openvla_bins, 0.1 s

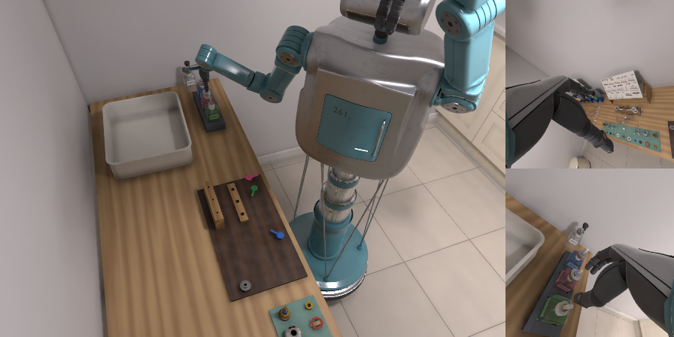R -199 -362 1578, 0 66 75, -12 -75 66, 53, tips 15 13 124, 24 81 125, 7 81 126. L 215 -239 568, -9 78 63, 46 -52 71, 96, tips 15 12 123, 21 -106 124, 4 -106 125. Base. Camera 1133, 0 -66 -75

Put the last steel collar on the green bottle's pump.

130 137 122 128 111 109 142 128 128 128 128 128 128 128 128 128 128 128 128 128 128 128 255 128 128 128 128 128 128 128 128 128 128 128 128
